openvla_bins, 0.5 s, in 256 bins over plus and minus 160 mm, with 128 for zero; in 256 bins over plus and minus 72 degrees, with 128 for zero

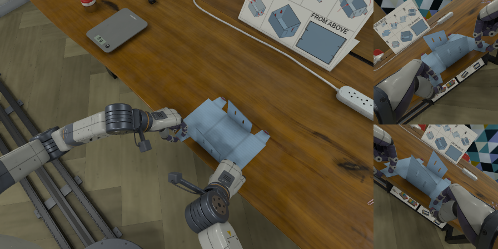R 98 149 760, 3 28 96, 59 -78 21, 4, tips 15 35 124, 15 63 125, 6 45 66, -10 42 59, -21 41 53. L -26 38 834, 30 52 80, -82 57 -7, 6, tips 16 -32 124, 16 -63 124, 6 -44 67, -10 -41 59, -22 -41 54. Camera 758, -9 -48 -87

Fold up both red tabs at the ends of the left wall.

132 123 129 107 115 138 0 129 129 128 128 127 128 128 128 127 128 129 127 128 128 127 134 124 128 113 109 140 2 128 127 128 128 129 128 128 128 127 128 127 127 128 128 127
